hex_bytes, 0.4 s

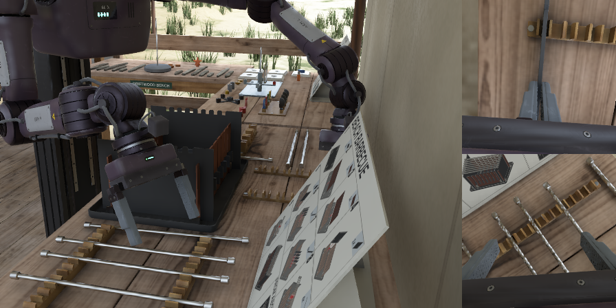R -100 354 638, 37 87 -33, -67 0 -74, 110. L 270 426 990, -5 97 -23, -98 0 21, 5. Base. Camera 457, 1 34 94, 100 -2 0

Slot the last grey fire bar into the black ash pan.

8008008008008008000008457FB6D7800800800FFF800800800
